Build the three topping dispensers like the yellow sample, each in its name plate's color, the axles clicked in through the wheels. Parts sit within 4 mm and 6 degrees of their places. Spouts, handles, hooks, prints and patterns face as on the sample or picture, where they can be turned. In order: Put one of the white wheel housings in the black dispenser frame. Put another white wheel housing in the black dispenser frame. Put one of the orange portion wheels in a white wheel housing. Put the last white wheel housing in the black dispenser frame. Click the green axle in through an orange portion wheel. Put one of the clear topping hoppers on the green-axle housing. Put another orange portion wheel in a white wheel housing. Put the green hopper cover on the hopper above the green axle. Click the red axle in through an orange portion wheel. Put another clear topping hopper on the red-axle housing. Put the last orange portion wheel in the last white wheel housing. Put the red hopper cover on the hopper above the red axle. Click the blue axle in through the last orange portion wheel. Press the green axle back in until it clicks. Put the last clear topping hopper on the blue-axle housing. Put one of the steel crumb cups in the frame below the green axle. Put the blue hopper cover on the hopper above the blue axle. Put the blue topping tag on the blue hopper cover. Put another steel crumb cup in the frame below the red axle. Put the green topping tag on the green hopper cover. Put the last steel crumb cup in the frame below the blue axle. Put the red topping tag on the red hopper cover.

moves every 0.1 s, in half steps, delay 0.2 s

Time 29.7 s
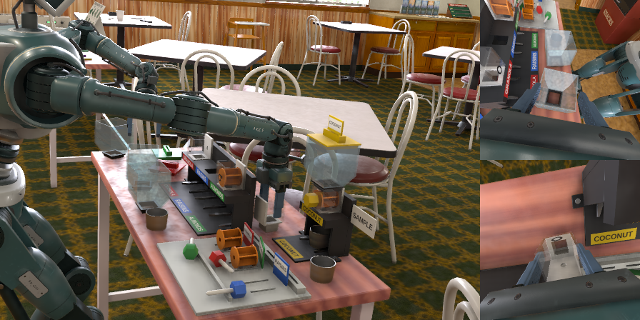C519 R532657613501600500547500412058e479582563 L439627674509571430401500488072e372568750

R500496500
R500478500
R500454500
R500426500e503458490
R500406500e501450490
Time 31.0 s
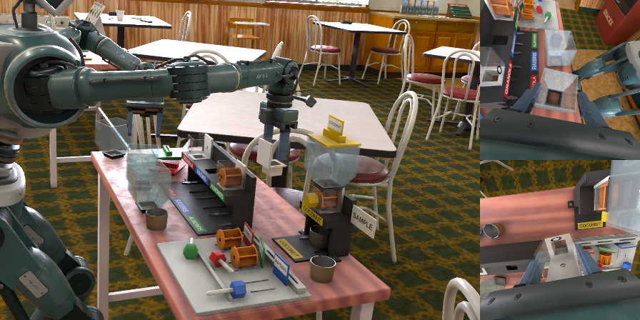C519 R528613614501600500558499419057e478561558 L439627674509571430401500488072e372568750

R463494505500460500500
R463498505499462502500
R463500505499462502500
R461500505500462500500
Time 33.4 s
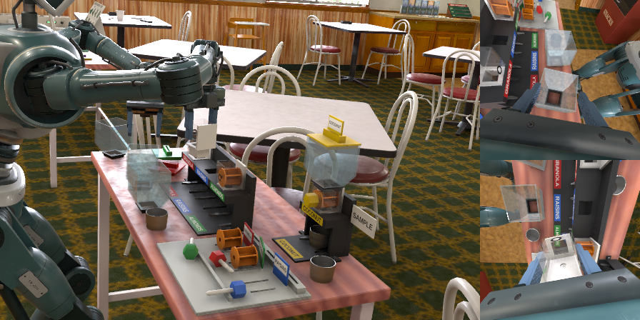C519 R481611621500600501575500566057e475560546 L439627674509571430401500488072e372568750

R494512519500462500500
R501512523500462500500
R505512525500462500500
R507514525500462500500
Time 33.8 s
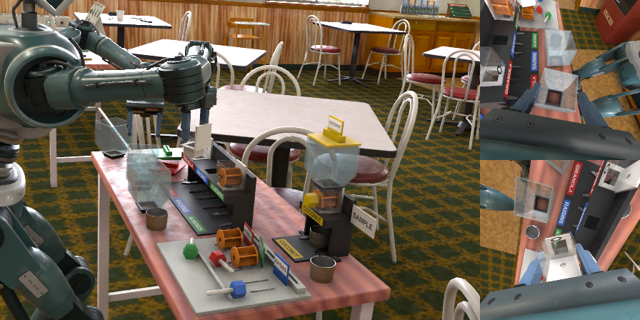C519 R478613624499600500554500584057e476561550 L439627674509571430401500488072e372568750

R511516526502462501500
R514518529502462501500
R516518530500462500500e505504531
R516518530500460500500
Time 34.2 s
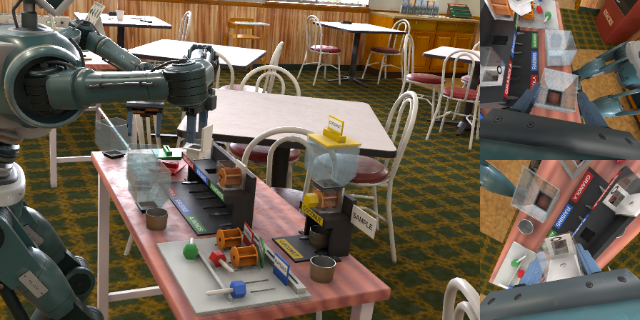C519 R480617631499600501525499597057e478564555 L439627674509571430401500488072e372568750

R518518531501462498500
R519518529501462498500
R518518531500462500500
R518518531500462500500
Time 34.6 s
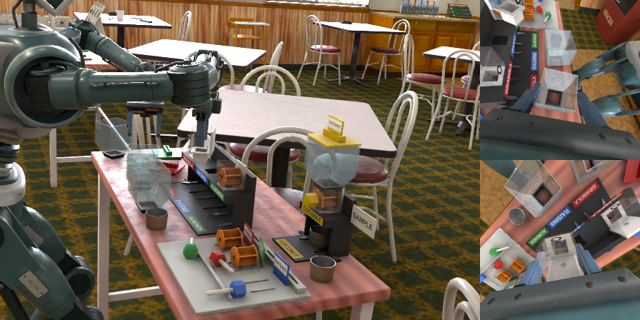C519 R484620636499600501501499600057e479565562 L439627674509571430401500488072e372568750

R518518531500462500500
R519516529501464498500
R514514521500470500500
R510510516500478500500
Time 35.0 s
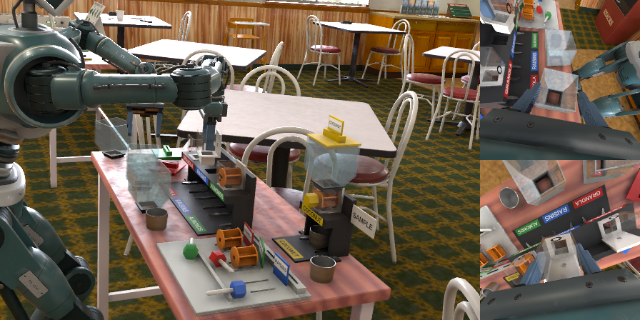C519 R488624643499600500470499595057e480568569 L439627674509571430401500488072e372568750

R506504508
R501500502501496498500
R500500500
hold
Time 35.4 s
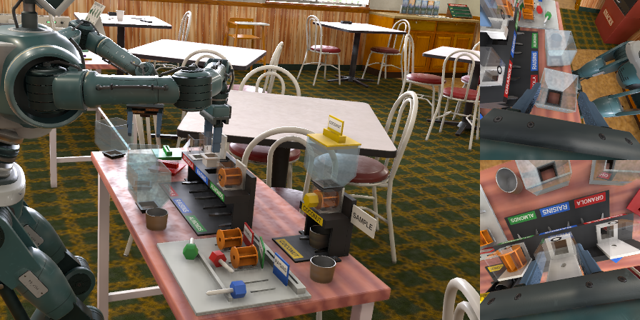C519 R490626646499600500461499592057e480569571 L439627674509571430401500488072e372568750

R502502501
R506510502
R510518503502500501500
R510520503
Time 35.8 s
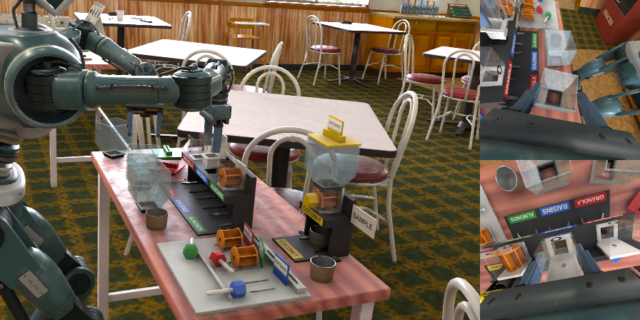C519 R490627646500600500460500592057e480569571 L439627674509571430401500488072e372568750

R506520502e500506500
R504522501e500504506
R502526501e500508500
R500530500e501512504
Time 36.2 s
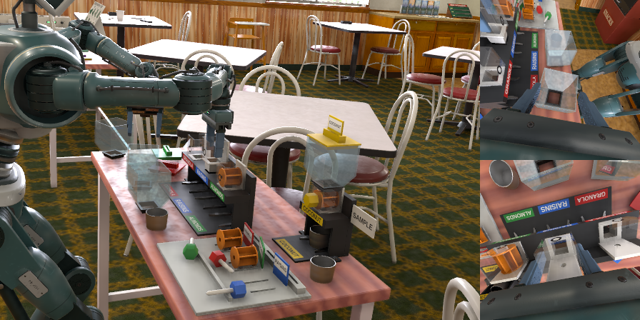C519 R491631646499600501460499592057e480571572 L439627674509571430401500488072e372568750

R500530500
R500520500
hold
R500500500
